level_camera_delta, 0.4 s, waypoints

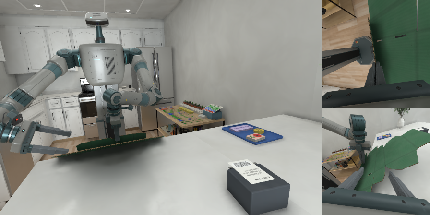R -420 274 655, 78 43 46, 29 39 -87, 95. L -267 356 868, -10 95 30, 30 32 -90, 2. Base. Camera 1325, -1 22 98, 100 6 0

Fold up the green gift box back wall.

R560535533522502506500 L502505499499499500498 B500500500
